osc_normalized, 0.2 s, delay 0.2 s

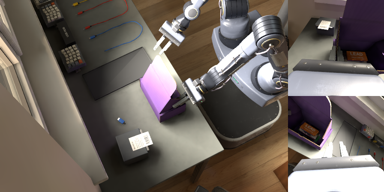R 477 -169 181, 75 11 -65, 46 -79 40, 23. L 526 74 112, 89 -2 -46, -2 -100 0, 3. Base. Camera 855 556 1431, -16 -40 -90, -89 45 -4

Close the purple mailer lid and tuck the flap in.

[0.090, 0.025, 0.120, -0.172, 0.074, 0.143, 0.15, 0.000, 0.003, 0.000, 0.000, 0.000, 0.000, 0.92, 0.000, 0.000, 0.000]
